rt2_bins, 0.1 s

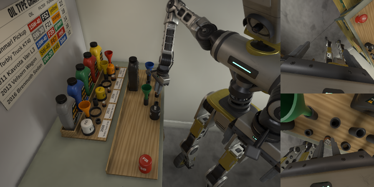R 191 -371 58, 17 0 -98, -5 -100 -1, 23. L 333 216 354, 0 0 -100, 0 -100 0, 110. Base. Camera 690 278 812, -36 -62 -69, -86 50 0

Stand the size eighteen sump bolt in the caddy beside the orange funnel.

0 127 128 128 128 128 120 255 128 128 128 128 128 128 0 128 128 128
